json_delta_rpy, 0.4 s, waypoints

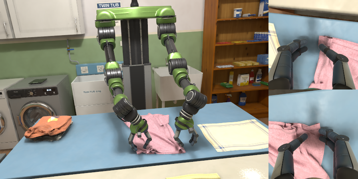R 702 -71 877, 0 0 -100, 1 -100 0, 29, tips 0 -24 145, 12 23 146, -12 23 146. L 732 162 893, -1 14 -99, 0 -99 -14, 30, tips 0 24 146, 12 -23 146, -12 -23 146. Base. Camera 1541 -138 1458, -95 6 -31, 8 99 -6

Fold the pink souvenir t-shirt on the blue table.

{"right": {"position": {"x": -0.2, "y": 0.3, "z": -4.7}, "rotation": {"roll": 0.0, "pitch": -0.1, "yaw": 0.0}, "grip": 0.24, "thumb": {"thumb_x": 0.0, "thumb_y": -0.3, "thumb_z": 0.1}, "index": {"index_x": 0.0, "index_y": 0.4, "index_z": 0.1}, "middle": {"middle_x": 0.0, "middle_y": -0.4, "middle_z": -0.1}}, "left": {"position": {"x": 1.1, "y": 0.1, "z": -8.2}, "rotation": {"roll": 0.0, "pitch": -0.2, "yaw": 0.0}, "grip": 0.24, "thumb": {"thumb_x": 0.0, "thumb_y": -0.2, "thumb_z": 0.2}, "index": {"index_x": 0.0, "index_y": -0.4, "index_z": 0.1}, "middle": {"middle_x": 0.0, "middle_y": -0.4, "middle_z": 0.1}}, "base": {"forward": -0.1, "left": 0.0, "turn_left": 0.0}}
